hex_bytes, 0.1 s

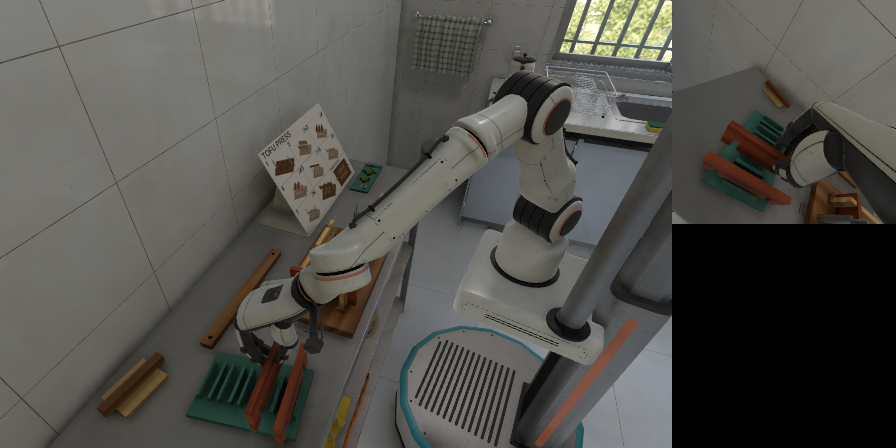R -129 680 435, 0 100 0, -98 0 21, 6, tips 22 52 176, 34 79 178, 9 79 178, -14 57 86, -30 57 77. Base. Camera 799, 0 63 78, 100 0 0

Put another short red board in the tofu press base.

7EA8036DA800800800FFF8008008008008008008008008007F47FF7EF8008027F2800800800
